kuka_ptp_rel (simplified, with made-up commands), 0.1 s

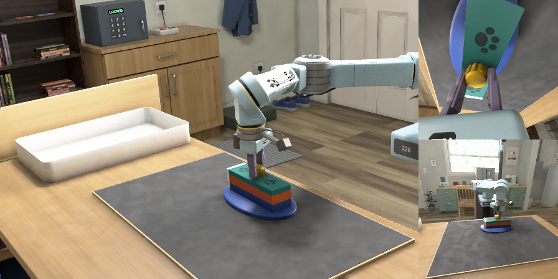R joints 32 86 93 60 131 -117 -50, 726 -69 900, 0 0 -100, 89 46 0, 35. Torso joints 517. Camera 1510 968 1437, -51 -80 -33, -82 56 -8

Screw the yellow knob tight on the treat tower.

PTP_REL {A1 0.20, A2 -0.92, A3 -2.02, A4 -0.22, A5 0.90, A6 1.75, A7 10.31}
GRIP(28.8)
